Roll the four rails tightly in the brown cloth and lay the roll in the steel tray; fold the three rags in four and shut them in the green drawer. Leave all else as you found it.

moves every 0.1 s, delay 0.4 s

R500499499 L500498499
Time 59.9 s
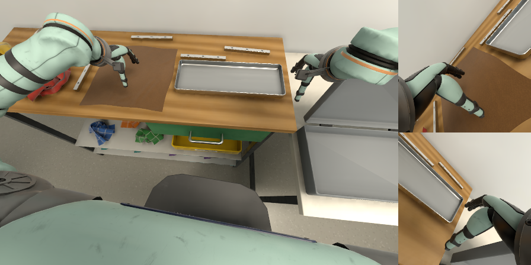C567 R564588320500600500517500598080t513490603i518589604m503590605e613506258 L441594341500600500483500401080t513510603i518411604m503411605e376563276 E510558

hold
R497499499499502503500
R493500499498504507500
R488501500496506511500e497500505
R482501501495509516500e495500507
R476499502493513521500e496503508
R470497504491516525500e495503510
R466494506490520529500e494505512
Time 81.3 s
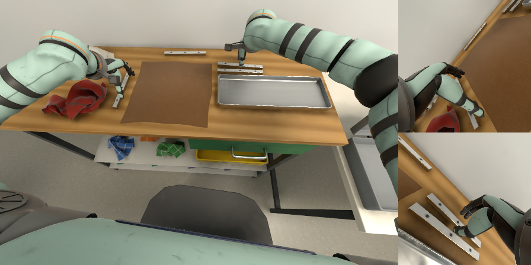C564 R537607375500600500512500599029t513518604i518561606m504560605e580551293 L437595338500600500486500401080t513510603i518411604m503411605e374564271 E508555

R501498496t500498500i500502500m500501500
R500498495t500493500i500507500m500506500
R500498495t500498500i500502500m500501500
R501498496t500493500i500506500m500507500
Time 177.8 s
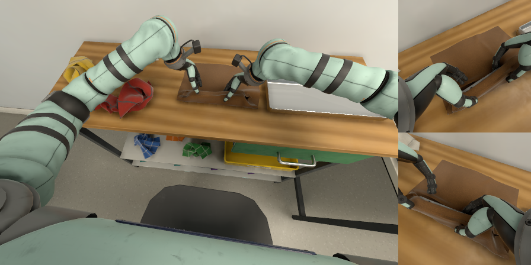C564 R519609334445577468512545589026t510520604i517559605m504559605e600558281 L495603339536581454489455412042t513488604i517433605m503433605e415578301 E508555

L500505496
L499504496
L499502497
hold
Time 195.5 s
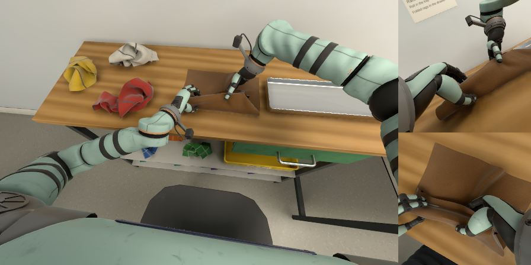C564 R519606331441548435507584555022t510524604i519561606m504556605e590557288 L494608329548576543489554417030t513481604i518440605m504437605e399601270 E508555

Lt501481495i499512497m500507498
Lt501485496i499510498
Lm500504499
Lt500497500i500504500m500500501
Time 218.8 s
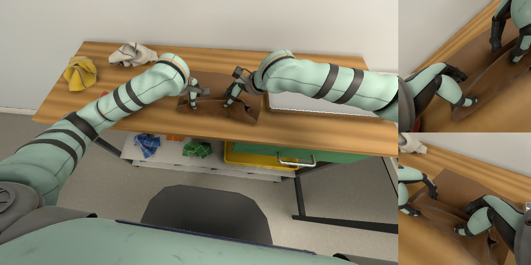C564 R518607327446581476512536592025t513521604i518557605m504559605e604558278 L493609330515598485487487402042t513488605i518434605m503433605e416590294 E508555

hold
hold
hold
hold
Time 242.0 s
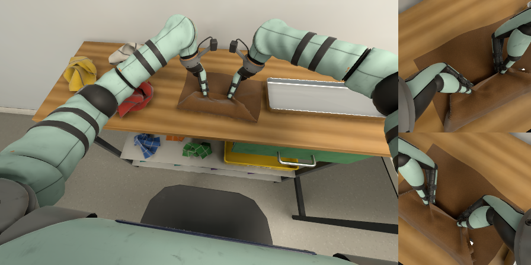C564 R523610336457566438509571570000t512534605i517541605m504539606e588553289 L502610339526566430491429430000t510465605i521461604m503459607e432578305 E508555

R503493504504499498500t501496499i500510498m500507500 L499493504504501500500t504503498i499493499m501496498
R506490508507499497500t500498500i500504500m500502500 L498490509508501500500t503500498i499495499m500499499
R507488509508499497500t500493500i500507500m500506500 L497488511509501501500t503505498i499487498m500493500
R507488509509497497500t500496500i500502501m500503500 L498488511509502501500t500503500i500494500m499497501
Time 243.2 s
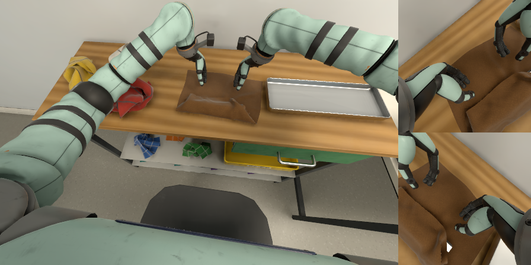C564 R530604342473585455500547588019t512524604i518555605m503555605e593549287 L499604348515585449477453415019t513476604i518444606m504445605e430576306 E508555

R510495502513488497500m500501500 L495495506513513500500
R510495501513488497500i500501500m500501500 L496495506513512500500t500502500
R510495502513487496500i500501500m500501500 L496495506514512501500i500499500e497509495
R510495502512487496500t500499500i500501500m500501500 L495496506514513501500i500499500m500499500
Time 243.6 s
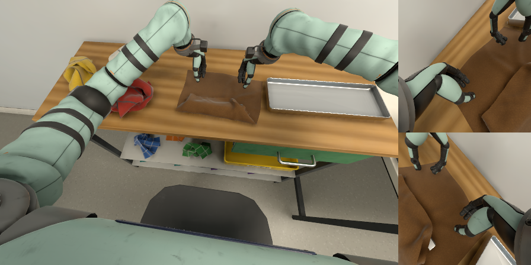C564 R535602344486594469483529594023t512521604i518558605m503557605e598549284 L497602352507594466460471413023t513479604i518443605m504442605e428578304 E508555

R509496501512487497500i500501500m500501500 L495495506513513500500
R509496501512489497500 L494496506512511500500
R506496501508493498500 L496497503508507500500
L499498500
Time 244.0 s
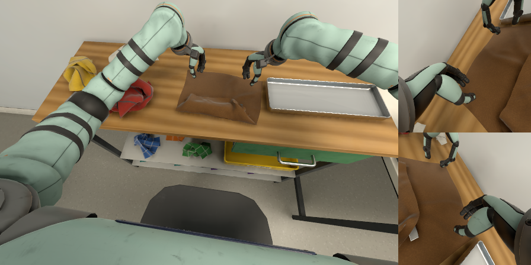C564 R540601346496599486466511593026t512520604i518559605m503559605e604551280 L495601356501599485443489418026t513480604i518441605m504441605e425580303 E508555

R499499499
hold
R500499499500499500500 L500499499500501500500
R501500501500493500500 L499500502500507499500
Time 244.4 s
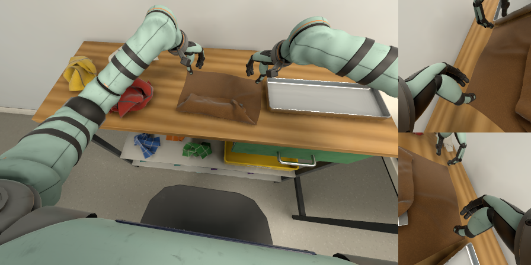C564 R543600347500600500453500588027t512520604i518559605m503559605e608552276 L493600358500600500433500426027t513480604i518441605m503440605e422583301 E508555

R501502503500487501500t501499500m500501500 L498502504500513499500t500501500i500499500
R501504504501485501500 L497504505501516500500
R502504504501484501500 L498504506501516499500
R502503504500484501500 L498504506500516499500
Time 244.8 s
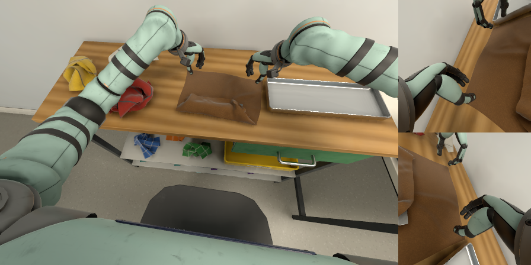C564 R544600347500600500449500586027t512520604i518559605m503559605e608553276 L493600359501600500429500429027t513480604i518441605m503440605e422583301 E508555

R502503504500484500500i500501500 L498504505500516500500m500499500
R502504504501483500500 L498503505501516499500
R502503504501484501500 L497503505501516499500
R501503504501484501500 L497503505501516500500
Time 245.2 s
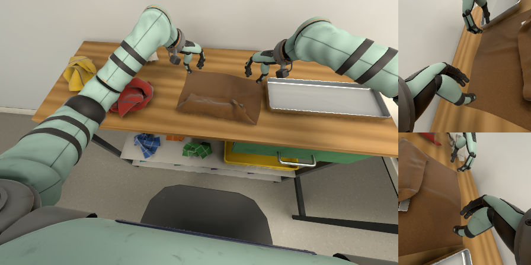C564 R544602349499600500432499574028t513519604i518559605m503560605e608555276 L492602361501600500416501446028t512481604i518440606m503440605e423582301 E508555

R502503504501484500500t500499500 L498504505500516500500t500501500
R502504504501484500500 L498504505500516499500
R502504504500485500500 L498504505501515499500
R501506502500491500500 L499504503501509500500
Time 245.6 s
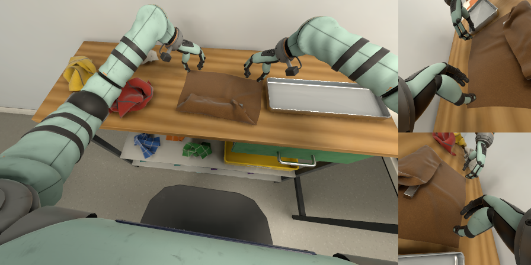C564 R545604352497600501415497552029t513519604i518560605m503560605e604560278 L491605365502600500404502472029t512481604i518440606m503440605e426580303 E508555

R500507501 L499506501
R500508500 L499507500
R500508499 L500507500
R500505499 L500504499500500500500
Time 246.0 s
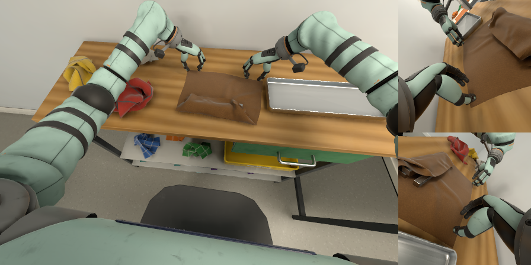C564 R546607354497600500406497534029t513518604i518560605m503560605e599562281 L491607367504600500400504491030t512482604i518440606m503439605e430577305 E508555

R500502499 L500502499
R499501499 L500501499
R499501499 L499501499
R500501499 L499501498
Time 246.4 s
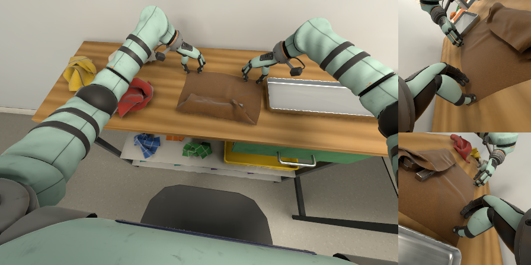C564 R546611354497600500406497534029t513518604i518560605m503560605e598564281 L491611368503600500400503492030t512482604i518440606m503439605e432578305 E508555

R500502499 L499501499
hold
Lt501501501
L500501499
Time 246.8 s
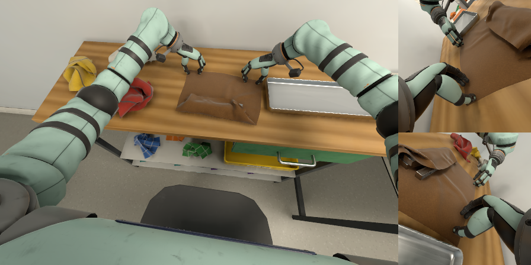C564 R546612354497600501406497534030t513518604i518560605m503560605e597565281 L491612368503600500400503492029t512482604i518440606m503439605e432578305 E508555

Rt500500501
Rt500502501i500498500m500499500 Lt501500500i500501500
R499502499t500504500i500497500 Lt501494499i500505499m500502499
Rt501510498i500494499m500496499 L500501500t501497500i500503500m500503500
R498502500t501515496i499491498m500494499 L501501500t501497500i500502500m500501500
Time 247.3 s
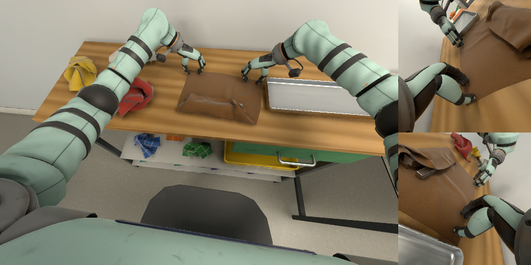C564 R546612355497600501406497534029t513518604i518560605m503560605e597565282 L491612368503600500400503492029t512482605i518440606m503439605e433578305 E508555

Rt501510498i499494499m500496499 L502501499t501493498i500504499m500502499
R498501500t501509498i500495499m500496499 L502501499t501487497i499508498m500504499
R498500500i500496499m500497500 Lt501487497
Rt500505499m500497500 L502500499t501491498
R499499499t500504499i500497499m500498500 Lt501494499i500503499m500503500
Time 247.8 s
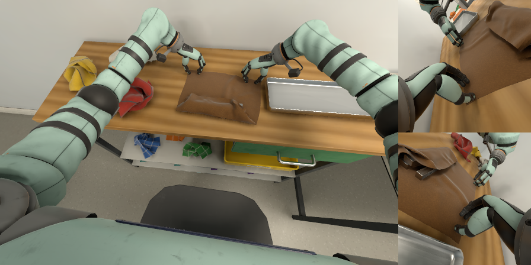C564 R546612355498600500406498534018t513525603i518554604m503557604e597565282 L491612368503600500400503492025t512480604i518443605m503442605e433578306 E508555

R499499499t500504499i500496499m500498500 L501499499i500503499m500503500
R498499499t500504499m500498500 L501499499
R497499500t500503499 L502499499t500498500i500503500m500502500
R497499500t500503499i500497500m500498500 L503499498t500497499m500502500
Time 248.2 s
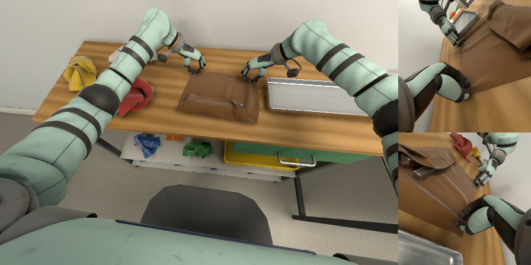C564 R545612355497600501406497534006t514532602i517550603m503552603e596565282 L492612368503600500400503492006t514467601i517451603m504446604e433578305 E508555

R498499499 Li500503500m500502500
Rt500504499 Lt500496499m500502500
Ri500497499m500498500 Li500503499
Rt500505499 L500499499i500503499
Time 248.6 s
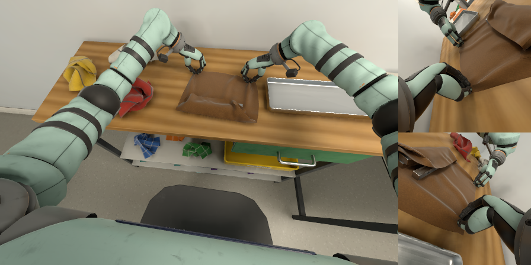C564 R544612355497600501406497534001t514535601i517547603m504549603e596565282 L493612368503600500400503492001t514464601i517453603m504449603e434578305 E508555

Ri500496499 Lt500496499i500504499m500502500
Rt500506498m500498500
hold
Lt500495499i500504499m500501500
